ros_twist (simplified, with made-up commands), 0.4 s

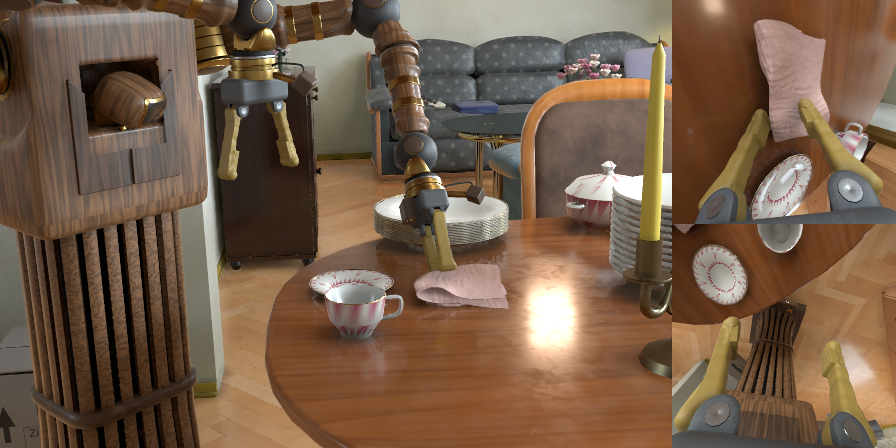R 430 27 234, 0 0 -100, 0 -100 0, 100. L 540 302 32, 51 -35 -78, 65 -44 62, 36. Camera 1317 -727 450, -68 69 -26, 72 69 -4

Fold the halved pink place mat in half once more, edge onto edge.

right_twist: {linear: {x: 0.000, y: 0.000, z: 0.000}, angular: {x: 0.00, y: 0.00, z: 0.00}}
right_gripper: {position: 0.100}
left_twist: {linear: {x: -0.003, y: 0.007, z: 0.123}, angular: {x: 0.25, y: 0.37, z: 0.00}}
left_gripper: {position: 0.036}
